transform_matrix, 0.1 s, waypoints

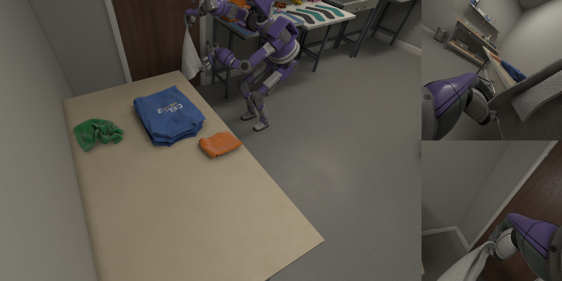R 689 -61 1066, 16 -27 -95, 48 -82 31, 0, tips 16 43 122, 21 56 125, 4 55 124, -13 51 122. L 633 -17 786, 95 6 -30, 7 -100 0, 20, tips 15 -31 124, 21 -64 125, 4 -66 125, -13 -64 122. Base. Camera 1343 1403 1697, -34 -59 -73, -88 48 2
right matrix: 0.862 0.482 0.156 0.689 0.506 -0.819 -0.269 -0.061 -0.001 0.311 -0.950 1.066; gripper: 0.000; thumb: 0.016 0.043 0.122; index: 0.021 0.056 0.125; middle: 0.004 0.055 0.124; ring: -0.013 0.051 0.122
left matrix: 0.303 0.066 0.951 0.633 0.021 -0.998 0.063 -0.017 0.953 0.001 -0.304 0.786; gripper: 0.020; thumb: 0.015 -0.031 0.124; index: 0.021 -0.064 0.125; middle: 0.004 -0.066 0.125; ring: -0.013 -0.064 0.122
base: 0.000 0.000 0.000

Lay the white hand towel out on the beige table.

right matrix: 0.862 0.481 0.157 0.690 0.506 -0.819 -0.269 -0.061 -0.001 0.311 -0.950 1.066; thumb: 0.018 0.057 0.116; index: 0.020 0.043 0.120; middle: 0.004 0.051 0.123; ring: -0.013 0.052 0.122
left gripper: 0.012; thumb: 0.015 -0.032 0.124; index: 0.021 -0.062 0.125; middle: 0.004 -0.062 0.125; ring: -0.013 -0.062 0.122
